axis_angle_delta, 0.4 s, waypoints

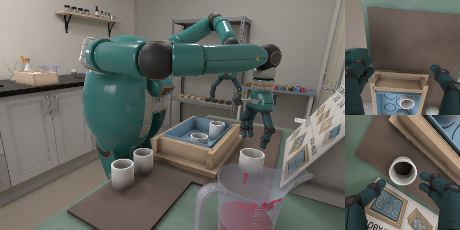R 565 -138 971, 1 0 -100, -65 76 0, 64, tips 0 -41 145, 12 40 147, -12 40 146. L 371 218 1011, 0 0 -100, 100 0 0, 110, tips 0 64 146, 12 -63 147, -12 -63 147. Base. Camera 631 -789 1214, -46 84 -28, 87 48 3

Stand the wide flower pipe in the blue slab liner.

right position: 0.0 0.0 -1.8; gripper: 8.4; thumb: 0.0 -1.0 0.0; index: 0.0 1.0 0.0; middle: 0.0 1.0 0.0
left position: 0.0 0.0 0.0; gripper: 11.0; thumb: 0.0 0.0 0.0; index: 0.0 0.0 0.0; middle: 0.0 0.0 0.0
